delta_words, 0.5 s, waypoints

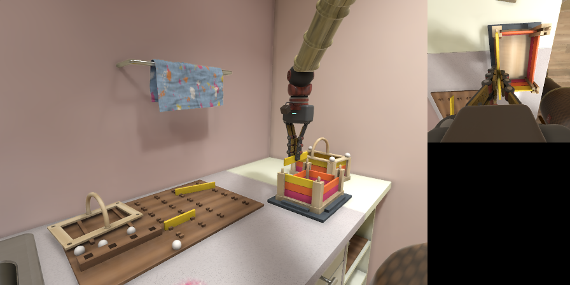R 292 195 787, -1 100 0, 67 0 -74, 5. Base. Camera 351, 0 18 98, 100 1 0

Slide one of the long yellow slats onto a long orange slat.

R down 25 near 1 tipaway 0 close 5 B501500500
